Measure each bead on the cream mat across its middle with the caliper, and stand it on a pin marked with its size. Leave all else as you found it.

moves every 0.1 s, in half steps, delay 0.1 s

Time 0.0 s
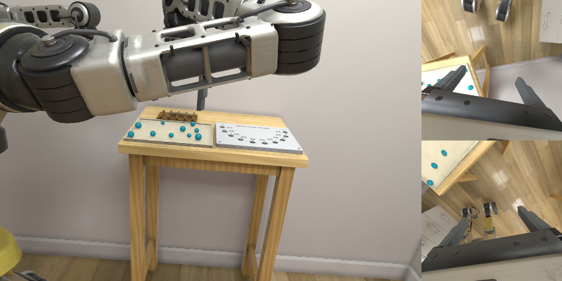C522 R484545414499600500591501458110e527501357 L418558458500600500409500542110e347513467

hold
B500500497
B500500490
B500500479
B500500468
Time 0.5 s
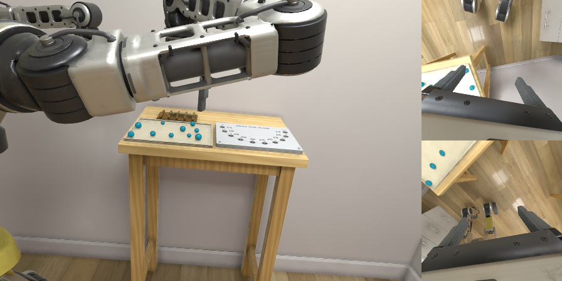C522 R485545412499600500589501455110e527501354 L421558457500600500410500544110e350513468

R501500499 L501500499 B500500459
B500500450
B500500442
L503500500 B500500435
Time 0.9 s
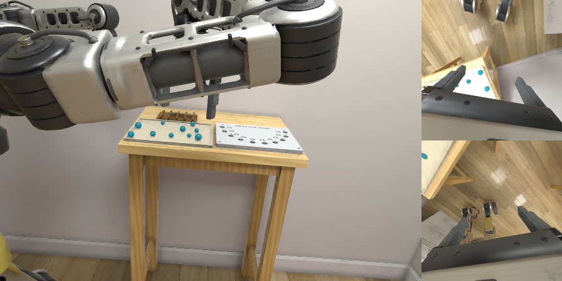C522 R492545398499600500582501442110e525501335 L435558453500600500418500557110e367513475

R501500499 B500500430
B500500426
B500500423
R499500499 B500500421
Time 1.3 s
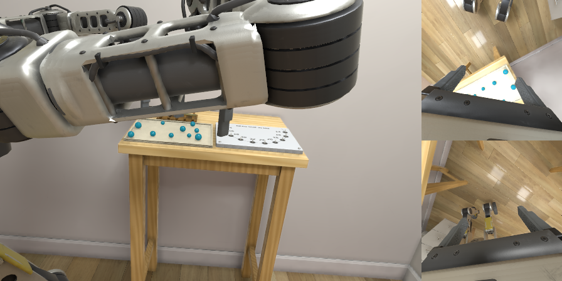C522 R499545377499600501567501426110e516502307 L456558443500600500433500574110e394513479

B500500421
B500500423
B500500426
B500500430
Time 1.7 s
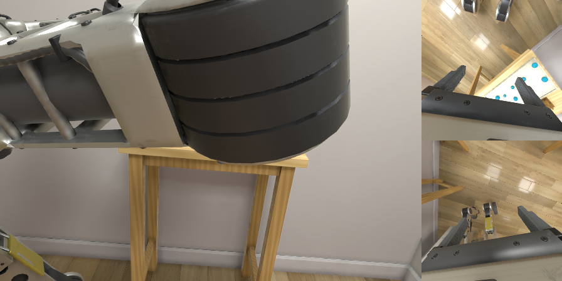C522 R500545353500600501548501412110e501502281 L474558427500600500452500588110e422513477

B500500435
B500500442
B500500450
R500500503 L499500501 B500500459
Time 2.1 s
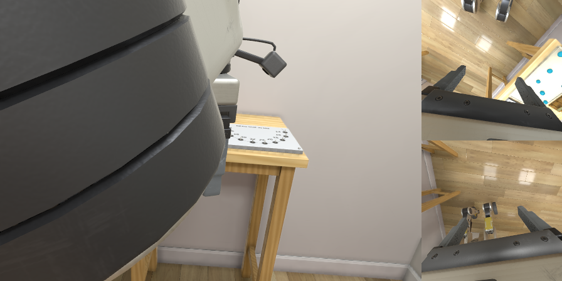C522 R498545335500600501531501405110e485502264 L485558413500600500468500595110e443513471

B500500469
B500500479
B500500490
R501500501 L499500501 B501500500
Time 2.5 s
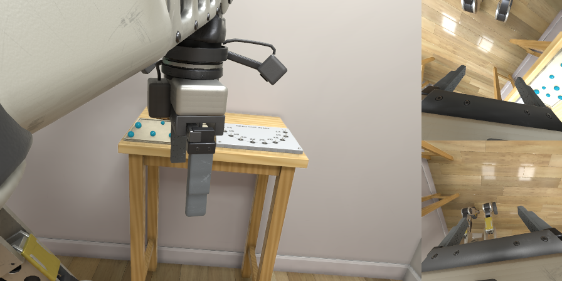C522 R496545328500600501524501403110e479502259 L488558407500600500475500597110e451513468

B502500509
B504500517
B506500525
B508500534
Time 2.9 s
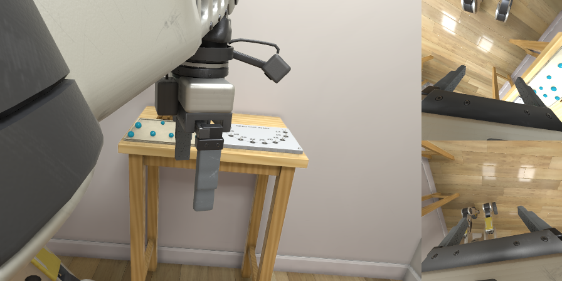C522 R499545333500600501529501404110e485501263 L487558411500600500470500596110e447513471

R500500503 L500500503 B509500541
B511501548
B513501555
B514501562
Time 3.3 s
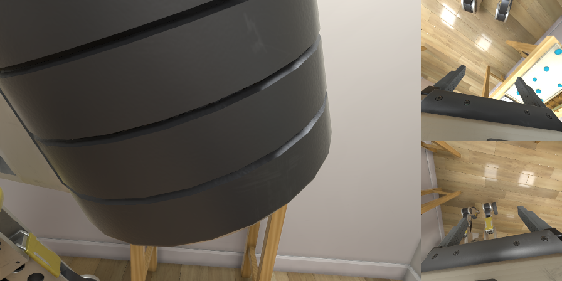C522 R506545350500600501542501409110e503501278 L483558425500600500457500590110e435513478

B515501567
B516501571
B517501575
B518501578
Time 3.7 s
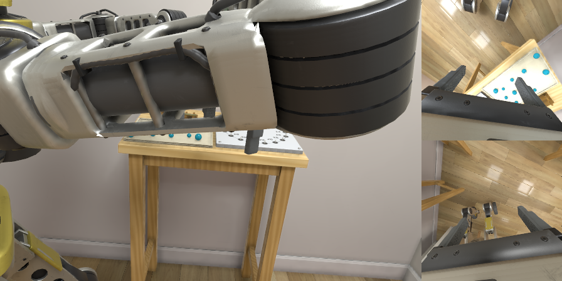C522 R512545375499600500561501421110e524501305 L474558444500600500439500579110e415513485

B519501580
L499500501 B519502581
B519502582
R499500501 B518501581
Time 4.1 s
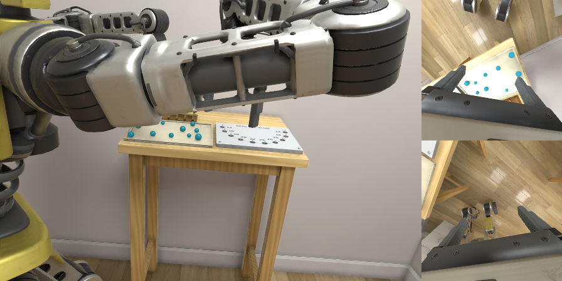C522 R512545405499600500578501438110e541501340 L458558463500600500421500562110e391513488

B518501580
B518501577
B517501574
B516501570
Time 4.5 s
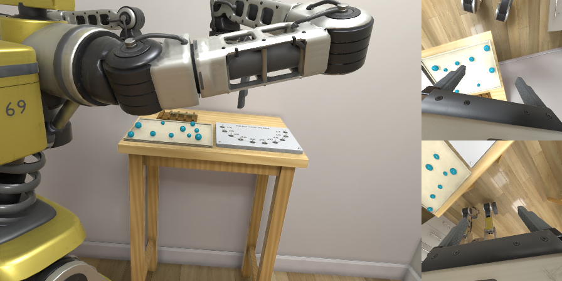C522 R505545433499600500591501458110e549501377 L439558476500600500409500541110e368513485

B515501565
B514501560
L501500499 B512501554
L501500499 B511501547
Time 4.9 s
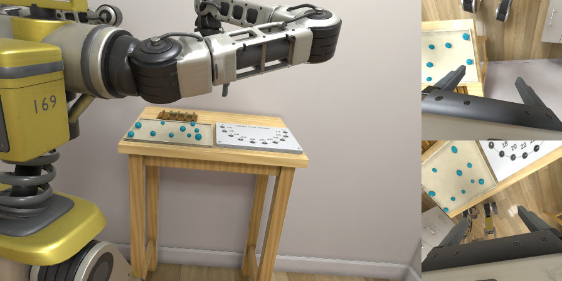C522 R495545454499600500597501476110e549501406 L422558484500600500403500524110e351513479

R501500499 B509500539
B507500532
B505500524
B504500515
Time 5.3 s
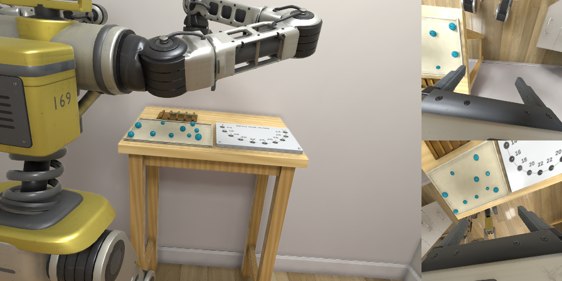C522 R488545464499600500599501486110e546501422 L413558486500600500401500514110e342513474

R501500499 L503500500 B502500507
hold
hold
hold
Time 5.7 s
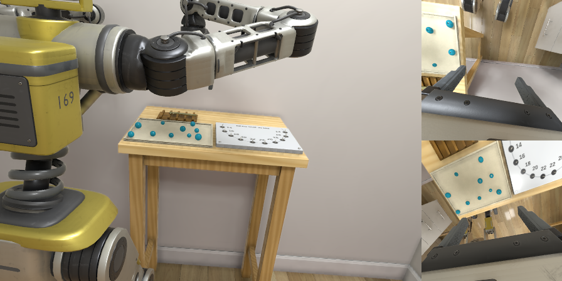C522 R488545465499600500599501487110e546502424 L412558486500600500401500512110e341513474

hold
R500502503500502500500 L503500500499496501500
R500504508499506501493 L506500500496492501493
R500512520496514504500 L511502503492482503500
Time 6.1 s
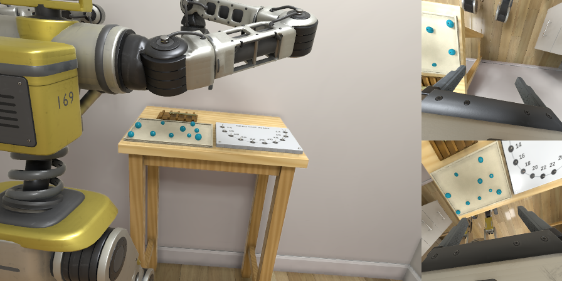C522 R488545466499600500599501485104e546502424 L412558486499600499400499510110e342513474

R499516530494522506493 L516504504487474504486
R497520534494524506500 L520506503483468506500
R497520537496526507494 L520506503483466506493
R497520537496526507500 L521504504483466506500
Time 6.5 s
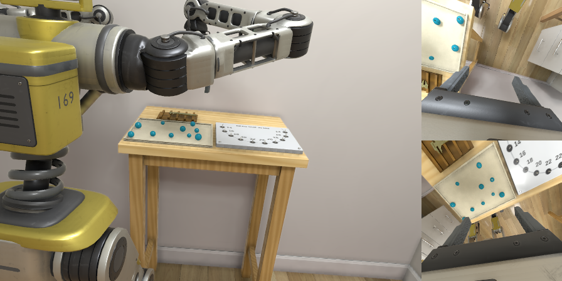C522 R487549473494600496594505468091e544503428 L416559487497599487401495487089e349513477

R499520535496526507494 L521504504483466506494
R497520537494526508500 L521504504483466506500
R497520537493526507494 L520504503483466506493
R497520537494528506500 L521504504483466506500
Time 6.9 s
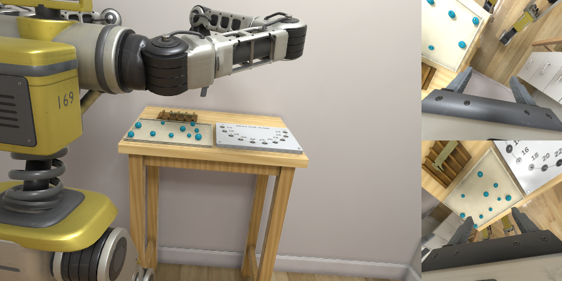C522 R487554481487599493586508449079e542505432 L421560488498596473408487463076e355515478

R499520535496528507494 L521504504483466506494
R499520535496526507500 L521504504483466506500
R497520537496526507494e489504517 L521504504483466506493
R497520537496526507500e487504518 L520504503483466506500
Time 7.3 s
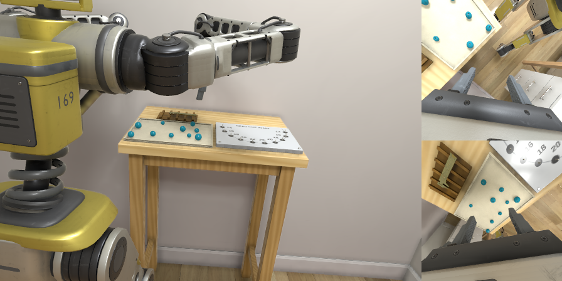C522 R487558489481598492573509432067e540507435 L426560489502592461421477443063e360517479

R499520535496526507494e489506517 L520504503483466506494
R499520535494526508500 L521504504484466504500
R497520537493526507494 L521504504484466504493
R497520537494526506500 L521504504483466506500
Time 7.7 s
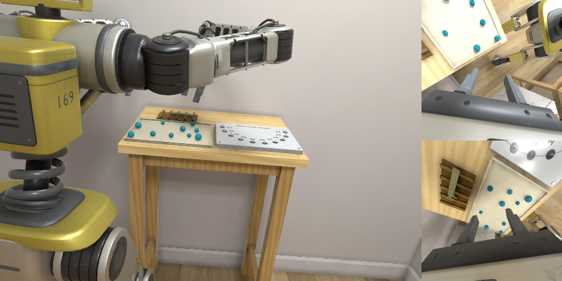C522 R486563497474596492558509419055e538509439 L430561490510587451439466428050e363519480

R497520537496526507494 L521504504483466506494
R497520537496528507500 L521506504483466506500
R497520537496526507493 L521504504483466506493
R497520537496526507500 L520504503483466506500
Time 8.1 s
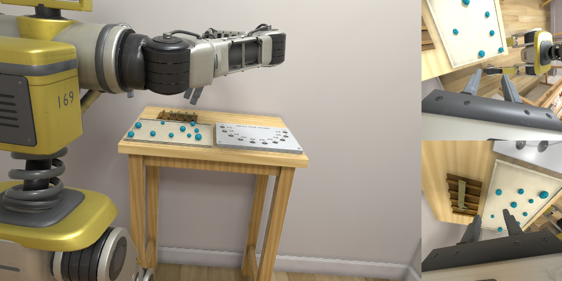C522 R486567505467594495540509409042e535512443 L435562491520580443461453420037e365521480

R499520535493526507494 L520504503483466506494
R499520535493526507500 L521504504483466506500
R497520537496526507494 L521504504483464506493
R497520537496528507500 L521504504483466506500
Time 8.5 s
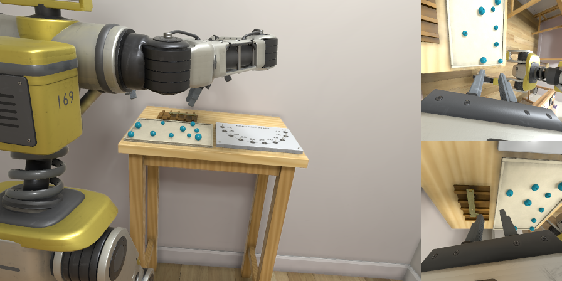C522 R485572513461592497520506402030e531516447 L439563491532574440485442420024e365524480

R497520537494528506496 L521504504483466506496e493504499
R497520537494526506500 L521504504483466506500
R499520535496524507500 L518504504484466504500
R497516531496522507500 L517504503486472503500
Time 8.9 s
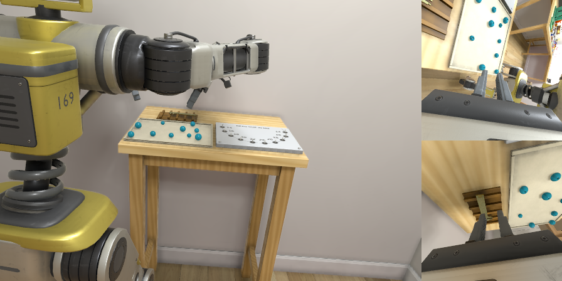C522 R485576521457590502500502400026e527519451 L444564492544568441508432427020e363526480

R499514524496518504500 L513504501489478503500
R500510514499510501500 L508504500494486503500
R501506504 L503504500
R500504500 L500502500500500500500
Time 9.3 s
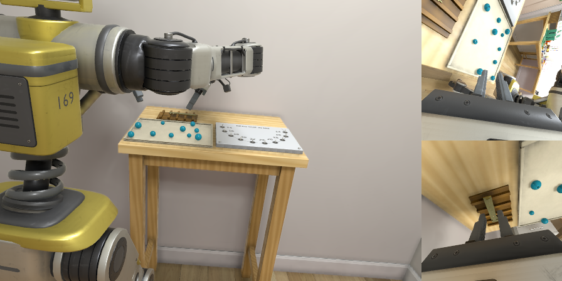C522 R485578524455589504491500400026e525521452 L446565492549566443517428432020e362527479

L500502500
hold
hold
R500504500
R500512500
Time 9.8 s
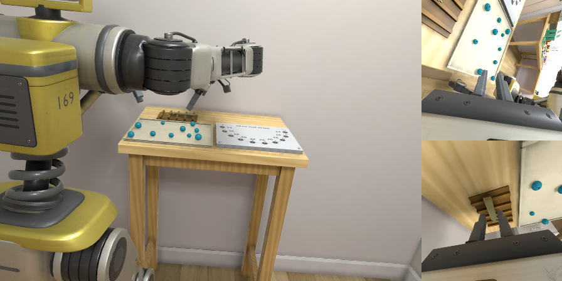C522 R485579524455589504491500400026e525521452 L446565492549565443517428432020e362527479

R500524500500502500500
R499530501
R500526500
R500518500
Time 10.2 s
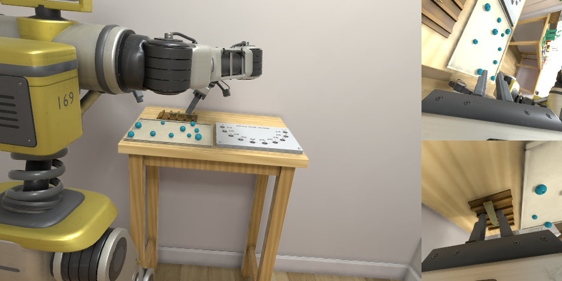C522 R485584524455589504491500400026e524524453 L446565492549565443517428432020e362527479

hold
hold
R501500501500500500484
hold
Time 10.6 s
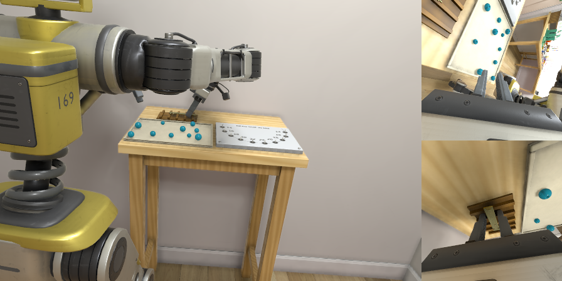C522 R485585525455589504491500400023e524524453 L446565492549565443517428432020e362527479

R500500500
hold
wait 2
R500494500
R500486500 L500500500500500500497
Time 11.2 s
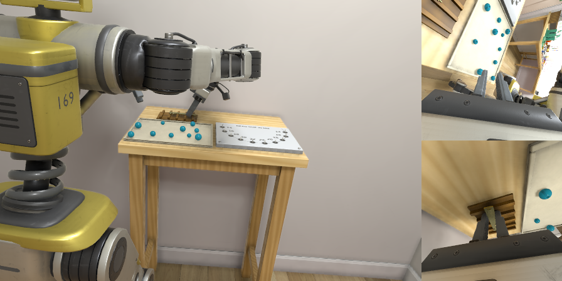C522 R485585525455589504491500400016e524524453 L446565492549565443517428432020e362527479

R499470499501500501500e507480496
R499458496504498501500e514472491
R497462483513494501500
R496472470520492503500
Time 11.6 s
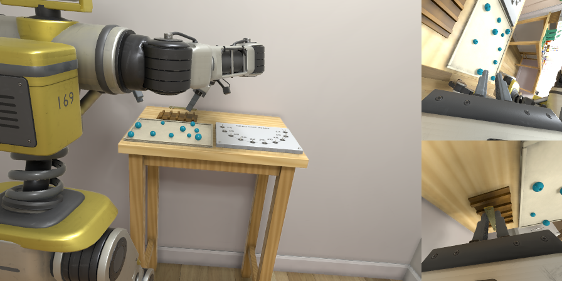C522 R485578523455589507493505400016e528520450 L446565492549565442516428432017e362527479

R491482460527488504500
R489488455531486503500
R489492452534486503500
R489492452534486503500 L503502500
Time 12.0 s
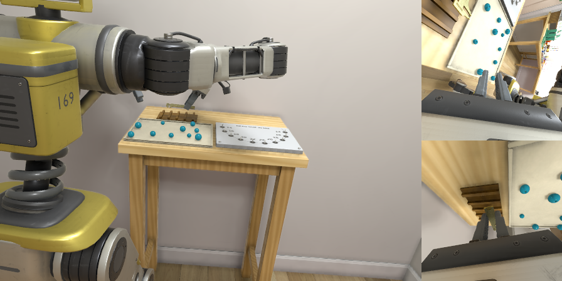C522 R482575514452584523501527404016e541519437 L446565492549565442516428432017e362527479

R489492452534486503500 L514504500
R489492452533484504500 L524506499
R489492452533484504500 L531510497
R489492452534486503500 L534512497
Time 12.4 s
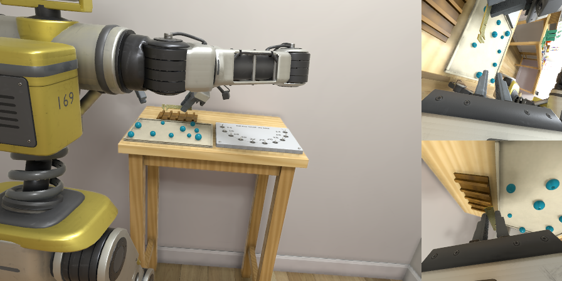C522 R480573503447575538511551415016e549521423 L450566492549565442516428432017e366528480

R489492455533486504500 L535510499
R490494459528488503500 L533508499
R493494473520492503500 L523508497
R496498484510494501500 L511506500
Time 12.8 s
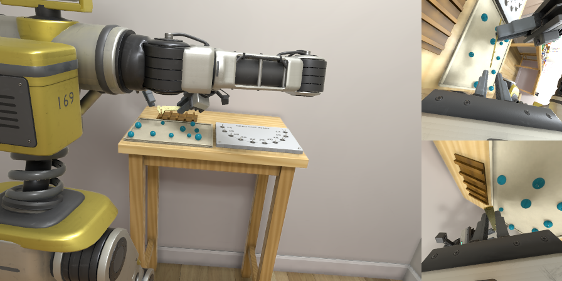C522 R478571495442565549516568429016e553522412 L457568491549565442516428432017e372529480

R497500494 L504502501
R499500499
R500500500500500500500
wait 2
L501502499
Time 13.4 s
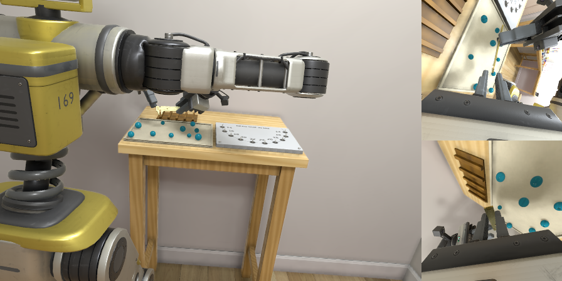C522 R478571494441564549517569430016e553523411 L458569492549565443517428432017e373529480

L503504494
L507510490
L508512489
L508510491
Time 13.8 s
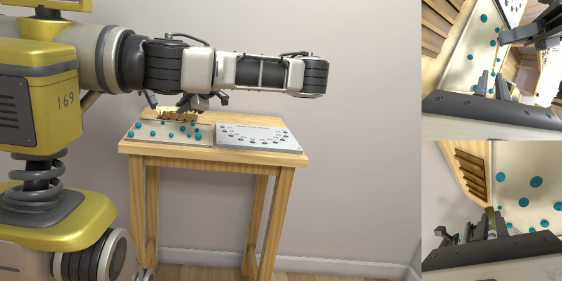C522 R478571494441564549517569430016e553523411 L459570490549565443516428432017e373530480

L504506496
hold
hold
L500500500500500500483
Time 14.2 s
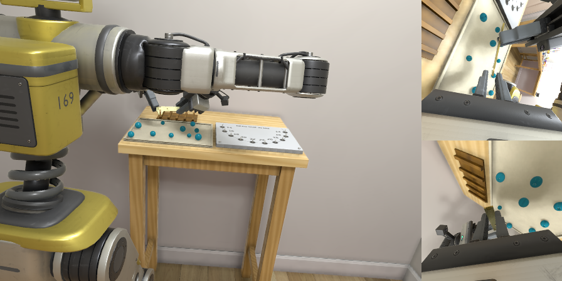C522 R478571494441564549517569430016e553523411 L459571489549565443516428432017e373530480

hold
hold
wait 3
L499500499
L492500497
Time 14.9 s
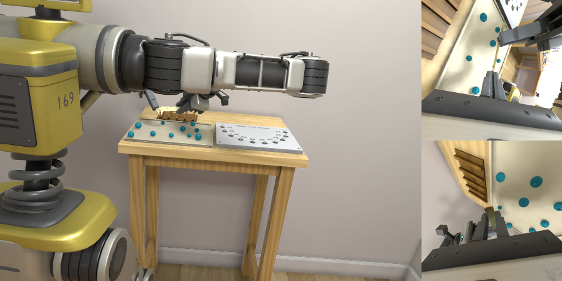C522 R478571494441564549517569430016e553523411 L459571489549565443516428432002e373530480

L482500496
L475500494
L476500493
L480500494
